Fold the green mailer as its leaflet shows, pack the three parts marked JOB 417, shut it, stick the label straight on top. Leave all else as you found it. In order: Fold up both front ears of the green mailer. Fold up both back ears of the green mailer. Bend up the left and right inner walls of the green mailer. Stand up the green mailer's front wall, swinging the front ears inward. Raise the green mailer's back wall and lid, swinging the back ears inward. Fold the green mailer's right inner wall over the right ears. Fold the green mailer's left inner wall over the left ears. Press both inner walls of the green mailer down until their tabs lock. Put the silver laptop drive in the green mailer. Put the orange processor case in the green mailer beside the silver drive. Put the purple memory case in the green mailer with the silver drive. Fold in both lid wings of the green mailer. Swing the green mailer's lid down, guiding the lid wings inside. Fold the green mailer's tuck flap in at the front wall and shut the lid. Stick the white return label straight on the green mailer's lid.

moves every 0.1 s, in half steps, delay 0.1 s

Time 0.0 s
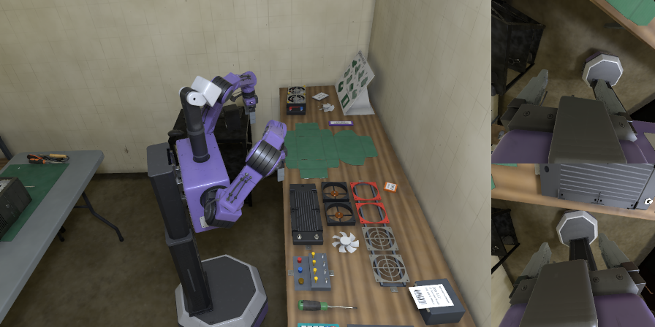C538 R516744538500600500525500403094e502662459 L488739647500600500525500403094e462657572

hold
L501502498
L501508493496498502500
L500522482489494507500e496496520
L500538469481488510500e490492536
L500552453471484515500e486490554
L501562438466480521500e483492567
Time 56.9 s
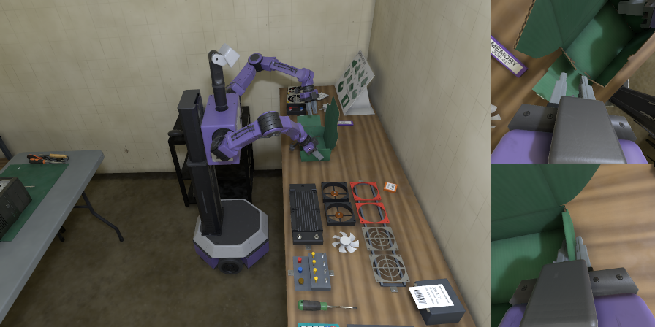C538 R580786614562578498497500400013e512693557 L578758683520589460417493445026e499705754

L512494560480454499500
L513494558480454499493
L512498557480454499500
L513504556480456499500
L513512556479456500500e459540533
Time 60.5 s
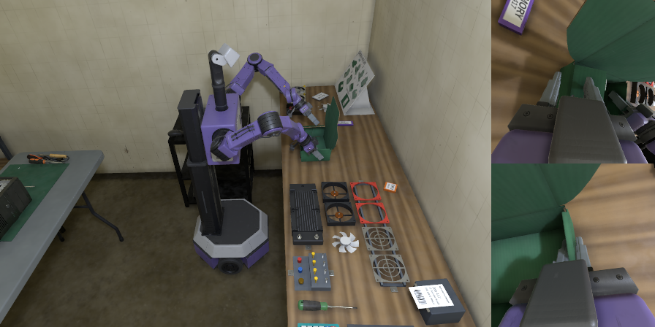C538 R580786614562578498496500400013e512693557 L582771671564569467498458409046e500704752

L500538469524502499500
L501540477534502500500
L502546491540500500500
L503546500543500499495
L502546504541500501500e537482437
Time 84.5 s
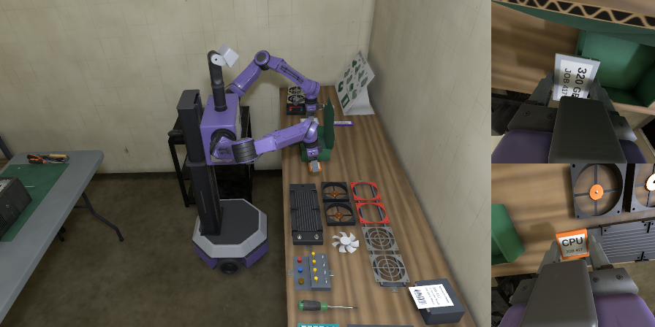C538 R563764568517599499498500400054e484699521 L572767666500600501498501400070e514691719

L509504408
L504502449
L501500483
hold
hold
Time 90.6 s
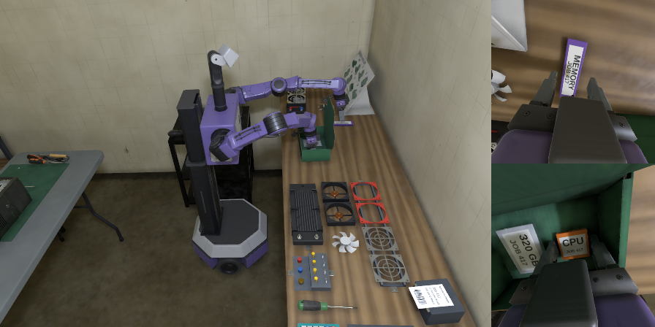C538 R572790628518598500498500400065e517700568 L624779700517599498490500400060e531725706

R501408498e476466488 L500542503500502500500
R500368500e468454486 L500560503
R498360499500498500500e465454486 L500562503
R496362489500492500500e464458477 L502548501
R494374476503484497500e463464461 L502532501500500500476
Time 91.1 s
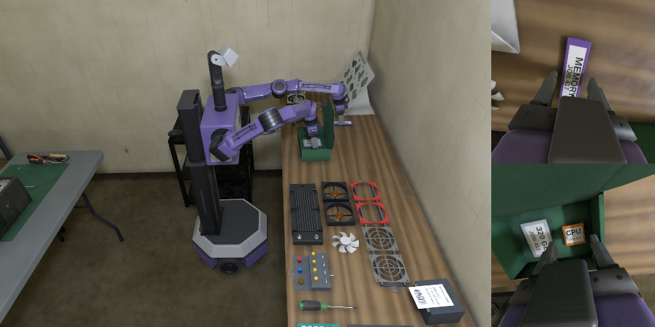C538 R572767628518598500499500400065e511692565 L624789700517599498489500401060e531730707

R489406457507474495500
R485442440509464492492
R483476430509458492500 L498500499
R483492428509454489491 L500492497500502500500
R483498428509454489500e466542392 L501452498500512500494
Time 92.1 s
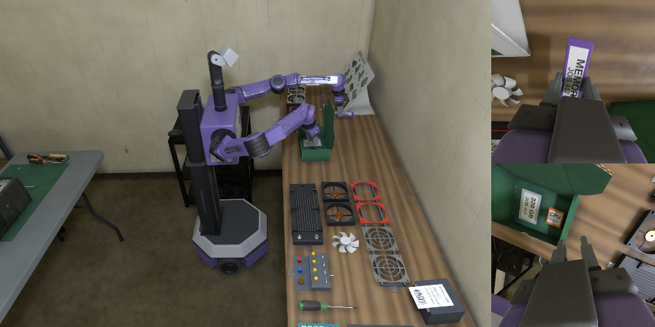C538 R566754602524594526554509417030e495701527 L621769701516599495469501405041e528717713

R503496466506466492490 L411472519500536500500
R512496471506464492500 L391488520499538502500
R523494473508460491491 L373494520499542502500
R535494477511456491500 L359498514499546502500
R543492484512454489495 L355500501499550502500e405490609
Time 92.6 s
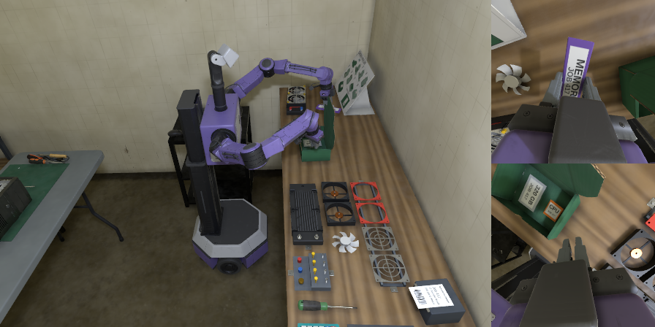C538 R569753595521591537575509435011e493708522 L599765705515598491444501417041e512705740

R549490492512454489500 L361502472499550502500e422500583
R555490494510454488495 L370504443500550503500e441504557
R558490497510454488500 L384502417500550503500e463500531
R558490497510454488500 L398502401500550503500e484494510
R558490497510454488500 L428504384500550503500e514488480
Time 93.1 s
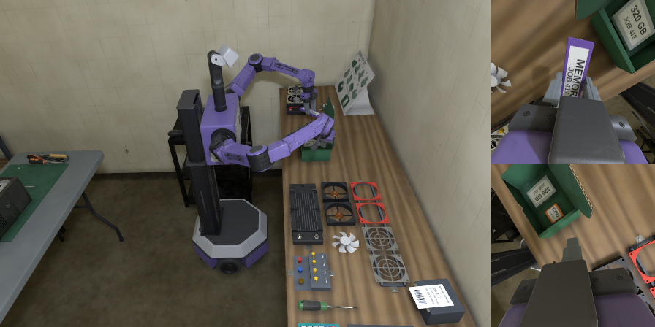C538 R580751594513586550593507464000e500713525 L573765694511598486418501443041e500705752

R558488497510454488500 L460506371500550503500e542484454
R558490497512454489500 L489508362499550502500e564484428
R554492496512456489500 L508508355499548502500e574490413
R538494498509468492500 L518508352497548500500e577498400
L520506352497548500500e575506393
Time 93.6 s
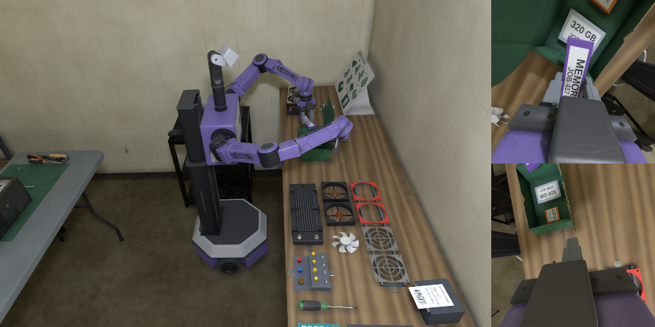C538 R591749593502581559600501496000e511717535 L569766667504599484403500475041e511702738

L520506352498548499500e570514386
L520506359498544499500
L513506398498532499500
L508504444
R500500500
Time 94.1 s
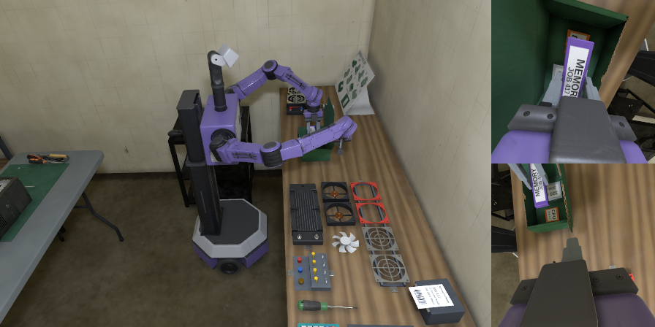C538 R592749593501580559600500498000e512717536 L572768642499599483400500502041e522704718

hold
hold
hold
L501534498
L502568501
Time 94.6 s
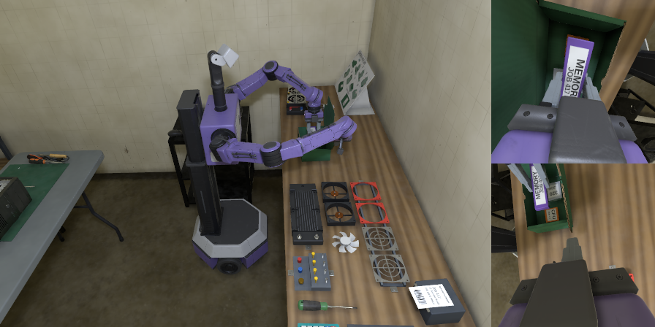C538 R592749593501581559600500498000e512717536 L573768642500598483400500502041e522704718

L500596503
L500598503e517542501
L499576502e514536502
L499550502500500500511
hold
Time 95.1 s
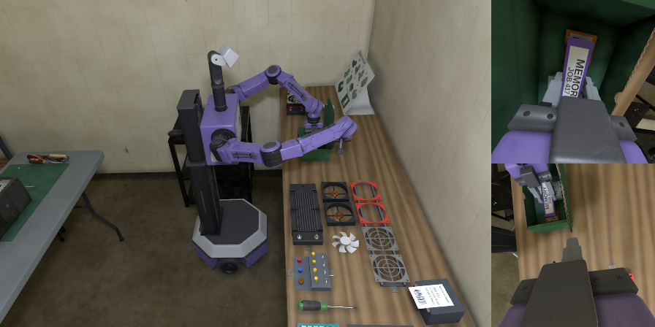C538 R592749593501581559600500498000e512717536 L573786642499598483400500502052e525712718

hold
hold
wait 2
L500456500
L500410500
L501372498e479448500
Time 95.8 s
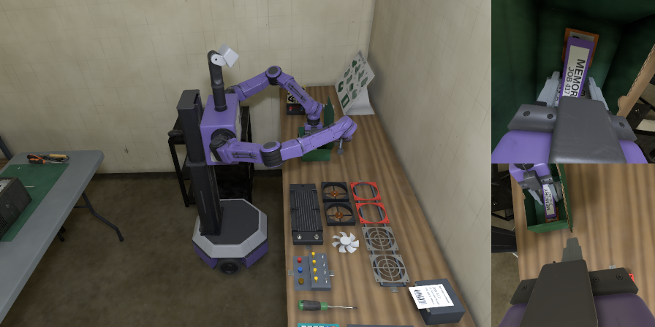C538 R592749593501581559600500498000e512717536 L573784642499598483400500502052e525709718

L497364503500500500496e476448501
L495372522497500500500e472456518
L492386546494500500488e465464544
L488420582489500501500e458484580
L483456609484500500489e454506607
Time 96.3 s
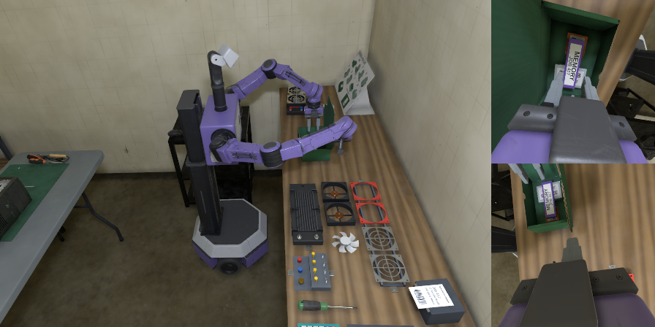C538 R592749593501580559600500498000e512717536 L572758646500598481400500502037e518701724

L481484625480500502500e445526624
L480498632480500502488e438538623
L480502632477500502500e430548616
L484502630477500502492e428552604
L503498623475500502500e441554581
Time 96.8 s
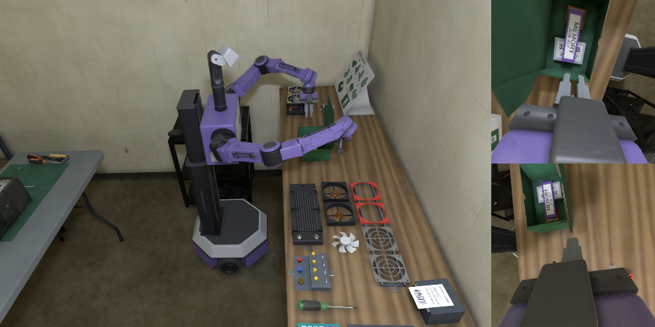C538 R592749593501581559600500498000e512717536 L568754672500594467400500502002e505708749

L531494612473500501495
L572488579472500502500
L606482545473500501500
L628478516473500501500
L628478504477500499500
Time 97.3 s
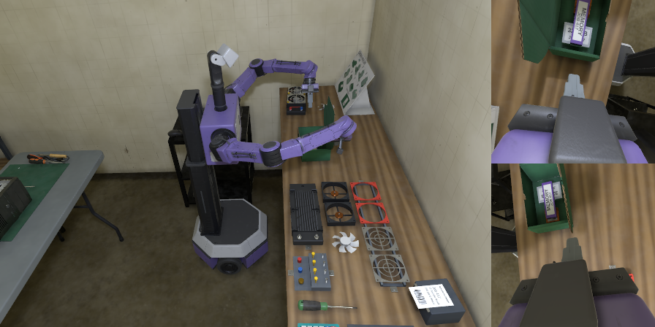C538 R592749593501581559600500498000e512717536 L579751690498586449400499502000e506714751

L592484499483500499500
L550492500
L517498499
hold
hold
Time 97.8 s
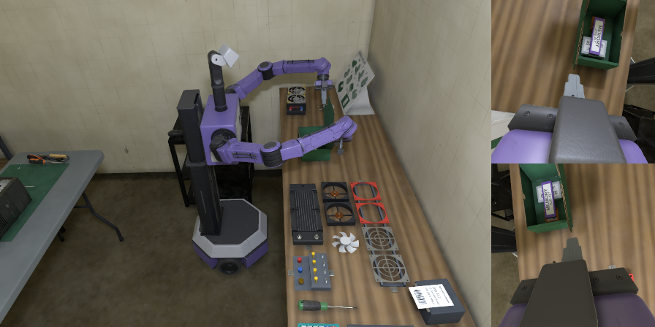C538 R592749593501581559600500498000e512717536 L594749690498581441400500503000e514715743

hold
R502500520498500499500 L501500483500498500500
R501500535 L500500469
R500498540 L499498465
R498500530 L495500472
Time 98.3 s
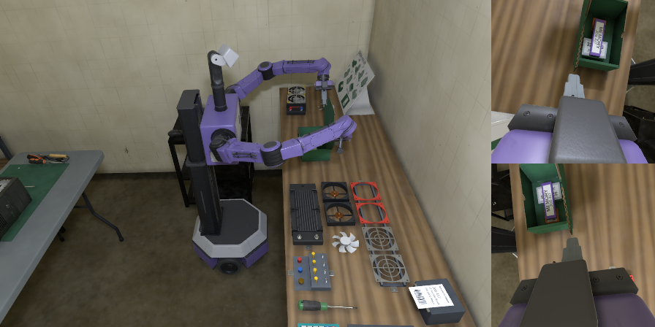C538 R592749596501581559600500498000e513717538 L594749687499581441400500502000e515714742

R489500517 L486500483
R474500518 L473500482
R452498525e479502469 L453498476e477506533
R436496535e473502461 L438496465e466504540
R430498551 L432496450
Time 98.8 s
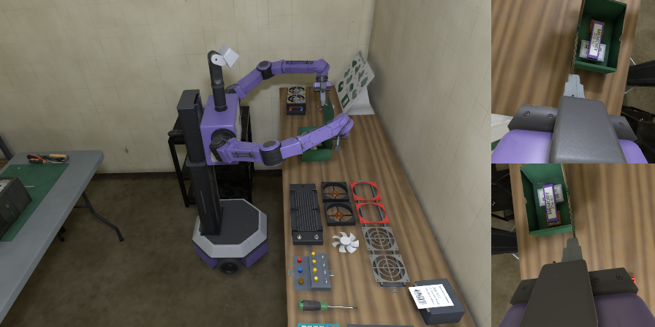C538 R588749599502582558600500497000e510716534 L590749685499582442400500501000e511714747

R437498565 L437496436
R454500576 L453500426
R474502575 L471502426
R490502536 L490502465
R503502484 L503502515
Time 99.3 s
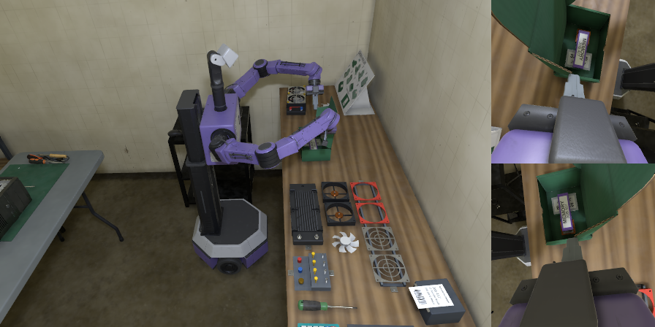C538 R578748612502581558600499498000e508714533 L579748672499581441400500501000e509712748

R512502445 L514502554
R520500433 L522500566
R522500440e498514490 L523500559
R526500454 L527500546
R553502472 L552502528
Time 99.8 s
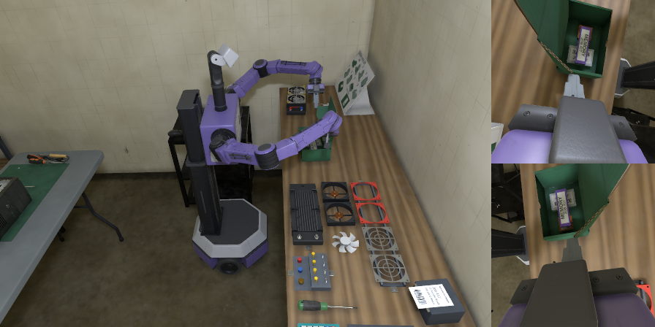C538 R581749602501581559600500498000e507716530 L582749682499581441400500502000e507713750

R578502485499500502540 L579502512502500501540
R572504495499500502540 L571502503500500500540e552506445
R545504499500500500540 L545504499500500500540e531508466
R514500502500500500516 L514502499501500498516
hold
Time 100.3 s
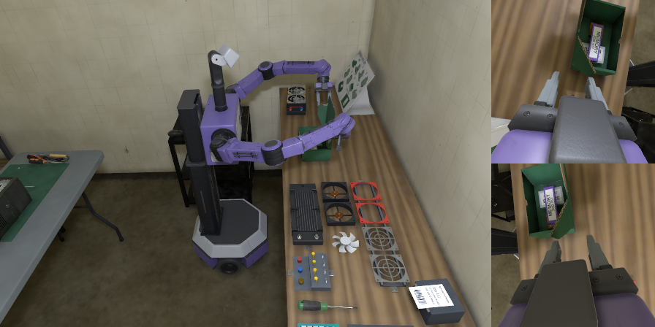C538 R592750600500581559600501498056e514717539 L594749684498581441400499502056e515714742

hold
hold
hold
hold
hold
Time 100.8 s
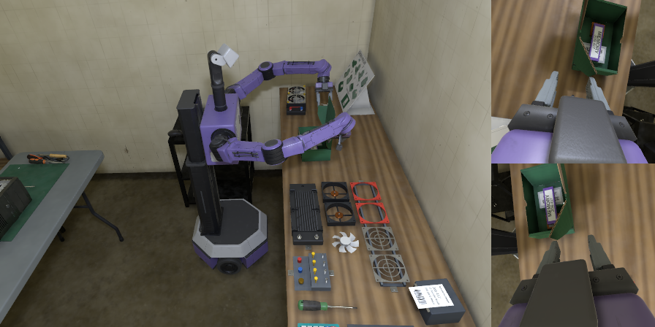C538 R592749600501581559600501498056e514717539 L594749684499581442400500502056e515714742

R498500499 L499496502
hold
hold
hold
hold
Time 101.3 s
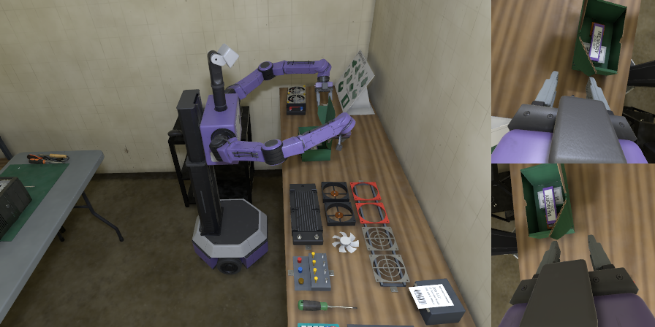C538 R592749600501581559600500498056e514717539 L594749684499581442400500502056e515714742

R506498515 L503500484
R511498530 L504500467
R498498546 L495500454
R480500551 L480500449
R471498556 L473498445
R472498560 L474498441
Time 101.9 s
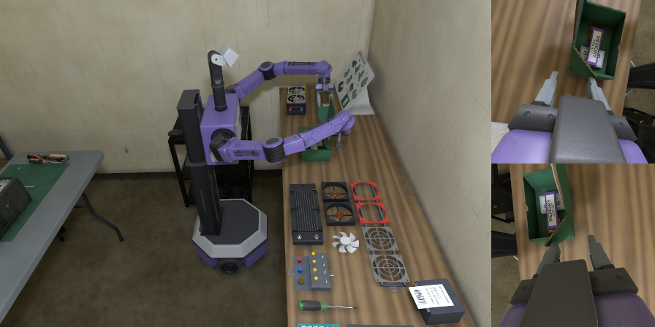C538 R591749607501581558600501498056e514716541 L592749677499581442400500502056e515713740

R482500561e505500512 L484500442
R495504556500500500488 L494504448499500502488
R505504538 L504504464
R514502520501502498466 L514502480498500499474
R517500504 L519500493
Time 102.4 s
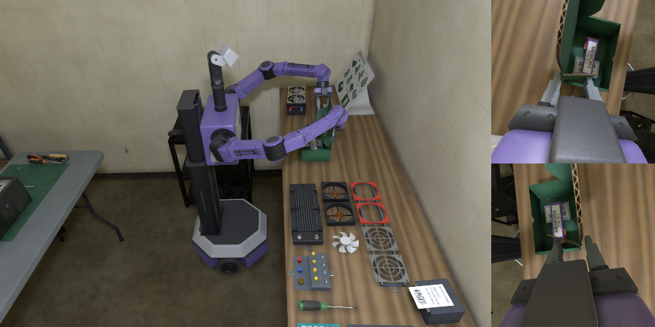C538 R589749617501581558600501498031e516715545 L590749667498581442400499502030e517712737

R516500500 L521500497
R512500502500500500500 L515500497
R507502501 L510500498
hold
R499502502500500500490 L501502498500500500484
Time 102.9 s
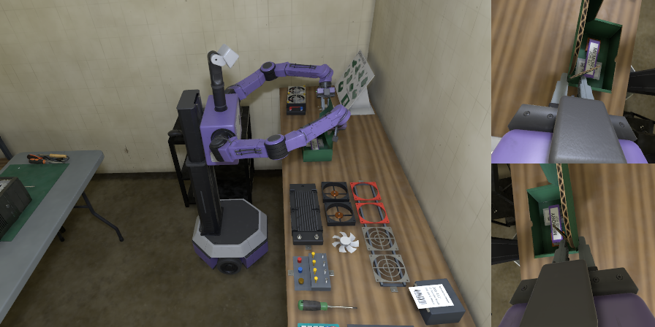C538 R592749617501581559600500498023e517716547 L593749666499581441400500502023e519712735

hold
R500502500500500500497
L500500500499498502497
hold
hold
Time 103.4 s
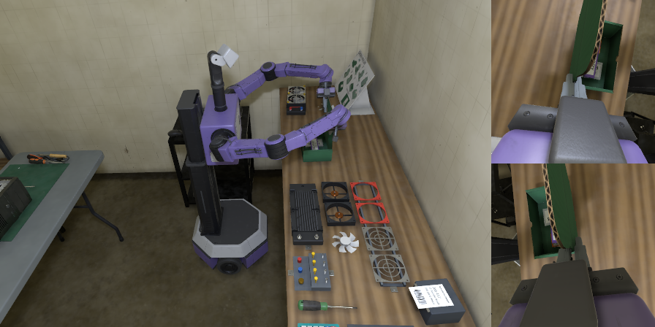C538 R592749618501581559600500498011e517716547 L593749666499581441400500502004e519712735

R497502500500500497500 L497502500500498500508
R483504499499500483500 L483504501499498486500
R464506499497500469500 L465506501499498470500
R448512500498500456500 L449510501499500457500e434508591
R440516499499500452500 L441514502500500453500e427516593
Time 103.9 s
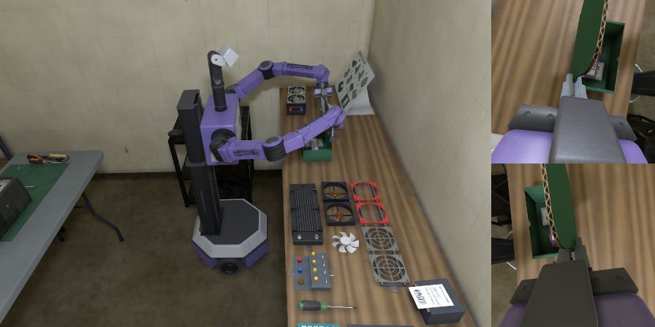C538 R587750618512581558599487498011e512715538 L589749666510580441401514501005e513712743

R439522501500500450500e433512412 L439522501500500450500
R439528501499500449500e434518420 L438528502500500450500
R439536501499500449500 L436538501500500450500
R443538502499500452518 L442542501500502453500
R459528502502498467500 L457534498500502469500
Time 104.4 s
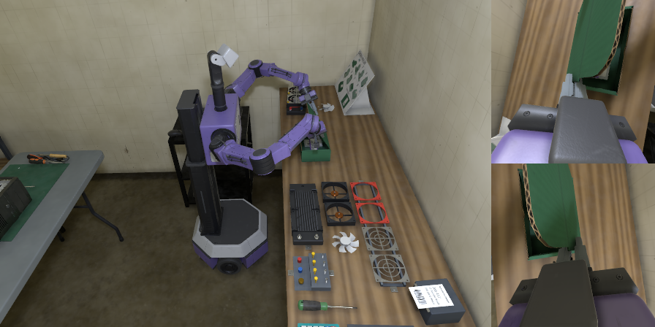C538 R575756618540572557588452498023e499718522 L577754667539571441413549501006e497717759

R479512498 L476522498
R493498465500500506500
R496488434498502521500
R489454433488506527500
R480418459478508523505
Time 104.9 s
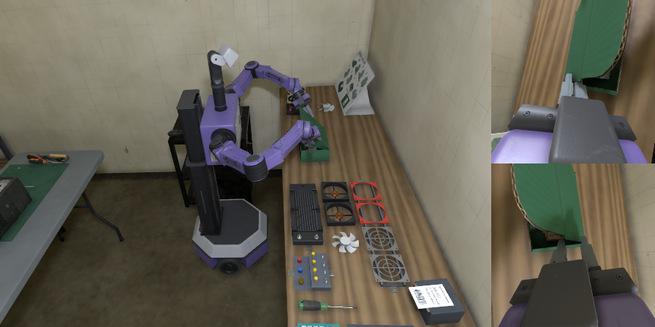C538 R571756610540573556588453498030e493719518 L574756667544567441417556501007e494719762

R477390493468512520500e515420541
R480384520462514517507e530402567
R494398550459514518500e547394600
R508420577460514516505e558394630
R514448604463514516500e559406653
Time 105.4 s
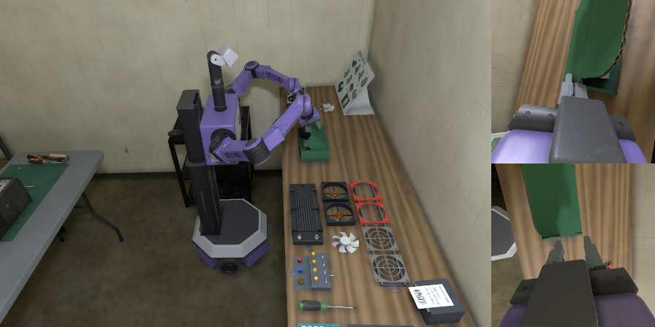C538 R568735614533589532594465500046e499700532 L574756667544567441417556501007e494719762

R515470618464512514505e555424664
R510488627468512513500e547444671
R506500629470510511500e537462676
R504506629473510511500e528480681
R503506623474510509500e517498677
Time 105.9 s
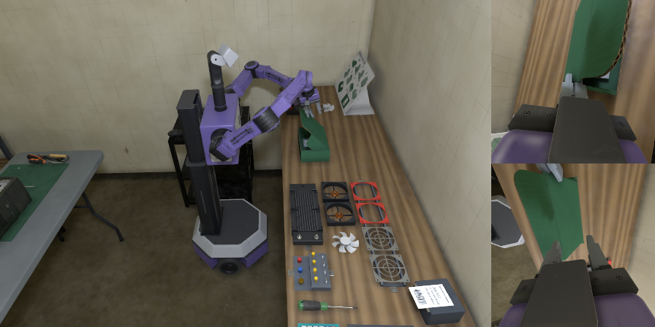C538 R571731640525596508597475499051e509688567 L574756667544567441417556501007e494719762

R502506588481508507500
R501504548
R501502514
hold
hold
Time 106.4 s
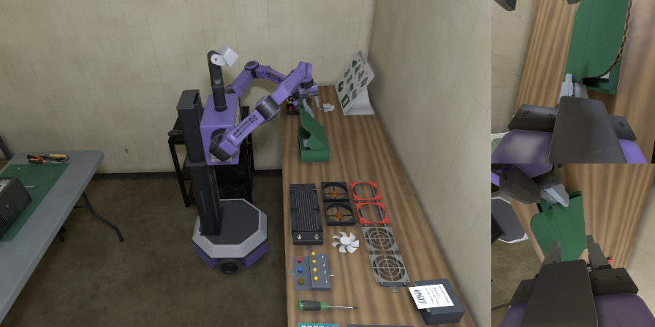C538 R571732651522597499597478498051e510689584 L574756667544567440417556501007e494720762

L500508500500500503500
hold
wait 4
R503502500
hold
hold
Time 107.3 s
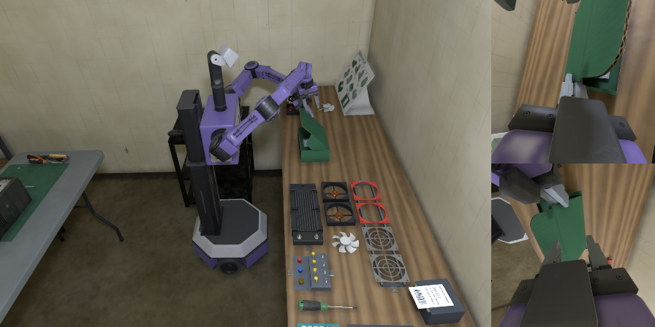C538 R571732651522597499597478498051e510689584 L574756667544567440417556501007e494720762

R474522496500502494500
R448542493500502487500
R436554493500502479500
R443556496501500474500
R459562499499500473500e482482472 L500508500502500501500
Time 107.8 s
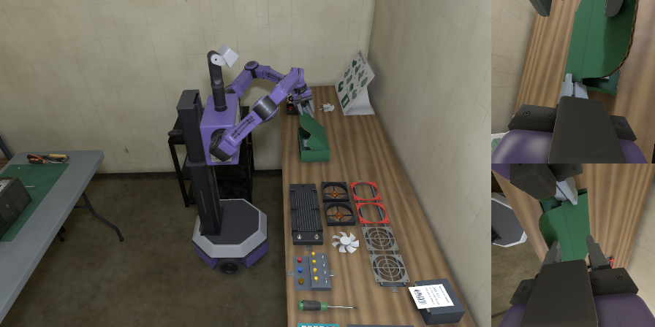C538 R563739650533595499594467496050e506684577 L573757667544567440417556502007e494720762

R472572500499500473500e487488484 L500508500500500497500
R484582500499500470500e494494498 L497510500500498494500
R496584499497500469500e495494509 L493512502498498490500
R510580498497498469500e500498518 L490518502499500486500
R520574498497498469500e501502527 L489520501499500486500
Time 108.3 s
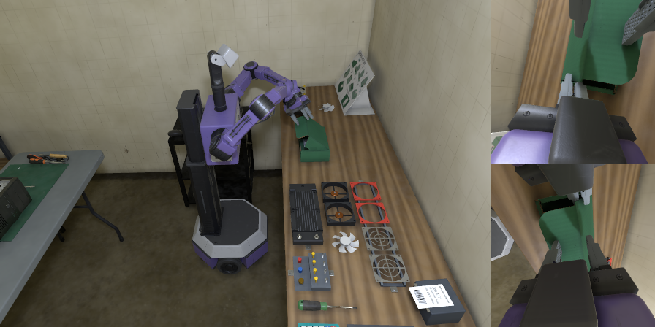C538 R560754650553585498585447496050e504682576 L572759667549564441421562501008e492721764

R531562497497500469500e503502531 L489522501500500484500
R534548497498500472500 L487522500499500486500
R528530498498500480500 L490518499499502492500
hold
hold
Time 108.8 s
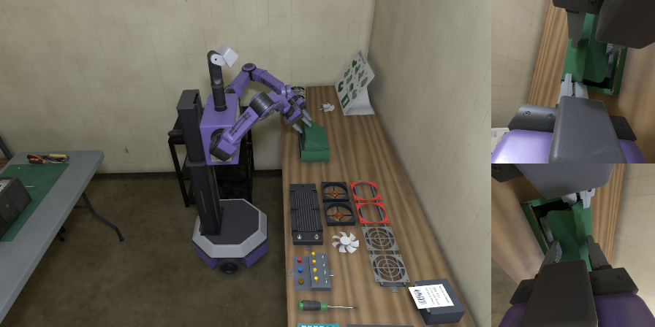C538 R564763650566575497575434497051e504683581 L571762667557557440429571501008e488724766

R506500500500500497500
hold
hold
hold
R497514500498502499500 L493518499500502497500
R489528501 L487530500499502492500
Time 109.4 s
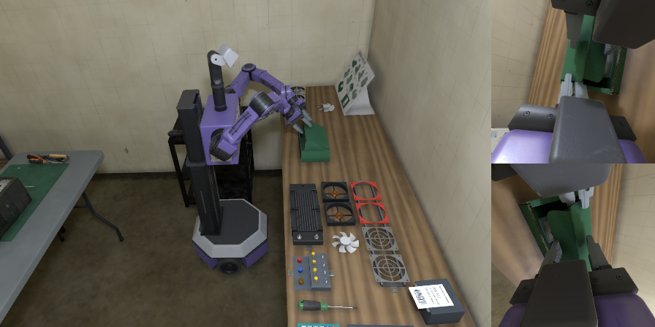C538 R564763650566575497575434497051e504682581 L571762667557557440429571501008e488725766

R489528501 L487530500499502492500
R494516500501502498500
R502504501501502498500
R503500500501502498497
R503500500500500500496
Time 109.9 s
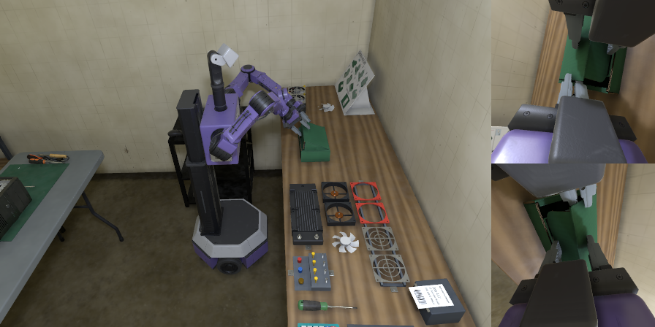C538 R562767650567574496574433496051e504683583 L569765667560552440435576500009e486727767

R503500500500500500509
hold
hold
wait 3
R490498499501500508500 L498506499500500506517
R477500502500500518500 L500502506502500507500
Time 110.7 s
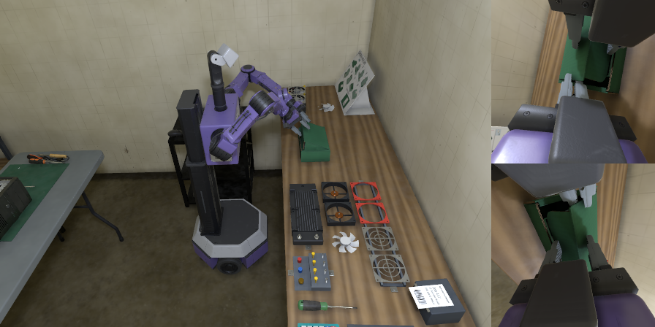C538 R562767650566575496575434496051e504683583 L569765667560553440434575500023e486727767

R473506501501498530500 L503496539503500515500
R475514502501498535500e525524474 L504490569502500525503
R480526502502500538500e533536476 L508480575500502534500
R483538501502500541500 L513472558499502538500
R486546501502500541500 L519462540500504540500
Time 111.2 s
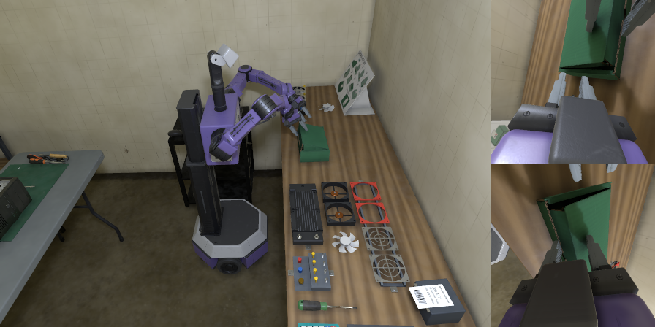C538 R557770650547588497588453496050e509687578 L570763678550563440422563501029e482727769

R490546499502500538500 L521458531502504541505
R496538499501500530500 L519458530502504541500
R497528500500500521500 L518458528502504538500
L512470520501502527500
hold
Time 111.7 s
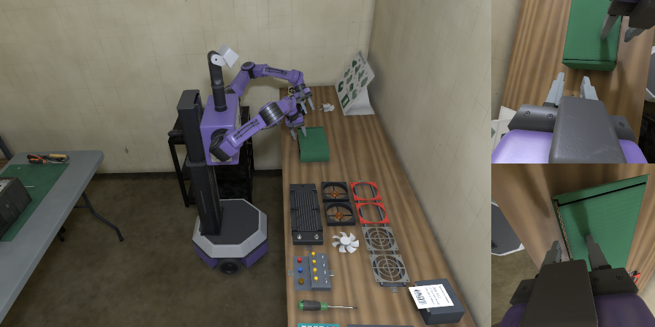C538 R556776650529596498596471495050e514694577 L574755684530575440408540504034e489720765

R500508500
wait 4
L503502500
hold
hold
R505472491499500504500 L506500508507488498500
R514438478499500507500e492488469 L509498518514474496500
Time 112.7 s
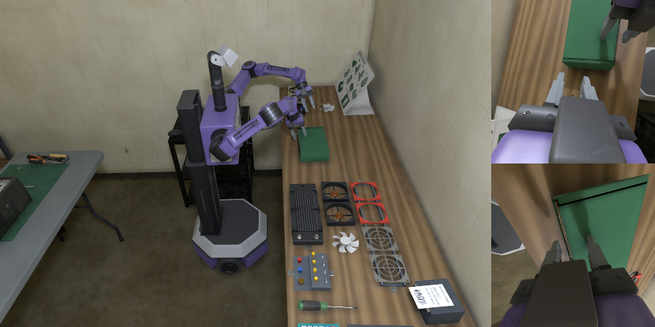C538 R556776650528596498596472496050e514693577 L575754685529575441408538503034e490720764

R531420451501500511500e493490447 L509496523519464496500
R543428424501500514500e497502432 L505492525521460494500
R555446405501500517500 L505492525522460493500
R561454397500500518483 L508494528522460493500
R563456398500500518500 L509494529522460493500
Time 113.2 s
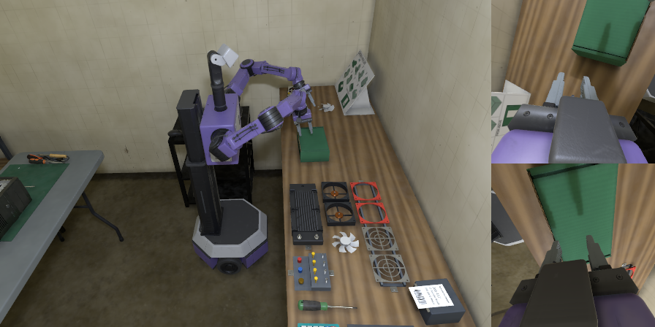C538 R565762635518598499598482496048e513694565 L576753690546581463411543484034e487716764

R560456399500500518468 L507492529522460493500e504482493
R560456399500500518500 L504492529522460493500
R561456397500500518484 L504490529522460493500
R561456397500500518500e507520482 L504492529522460493500
R557458404500500516500e511520491 L504490529522460493500
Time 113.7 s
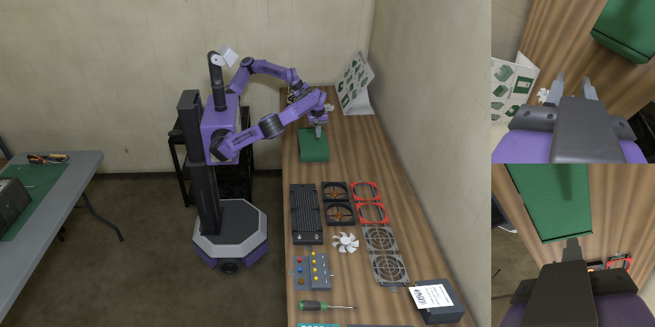C538 R577753614505600500600495496000e513697558 L578751696557582490421551467034e488712762

R540470431501500511500 L504492529522460493500
R521482463 L502490528522460493500
L501490530524460494500
L500488531522460493500
L500488531522460493500
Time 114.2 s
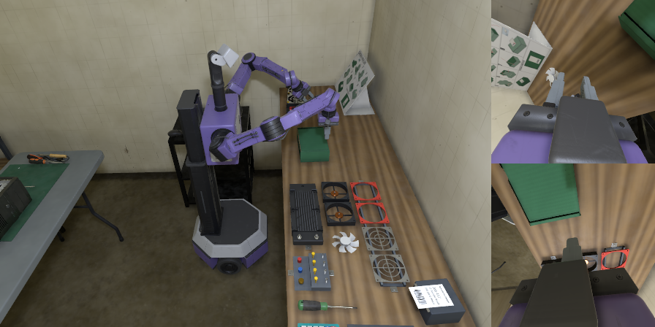C538 R582749606500600500600500496000e514699557 L578750703560578520435561456034e492703756

L500488528522462493500e522460458
L499492520515472494500
hold
hold
hold
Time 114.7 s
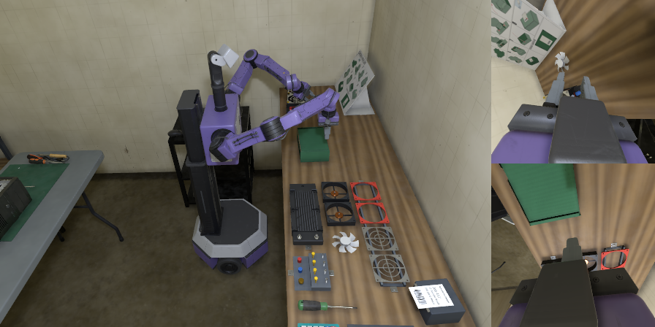C538 R582749605500600500600500496000e514699557 L578748707557573538446568451034e495698751

hold
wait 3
L498498499
hold
hold
hold
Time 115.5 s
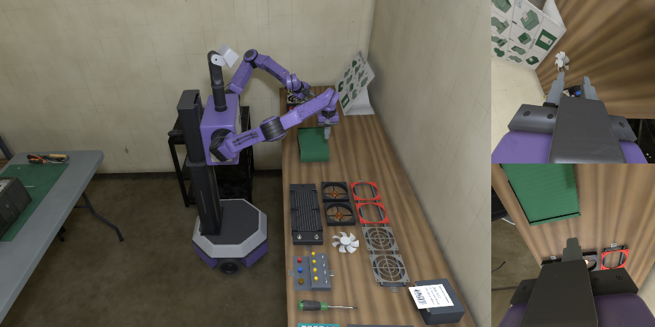C538 R582749606500600500600500496000e514699557 L578748706557573538446568451034e495697751

hold
B500500498
B500500492
B500500483
B500500473
R500500497 L501500496 B500500465
R500500497500502500500 B500500456
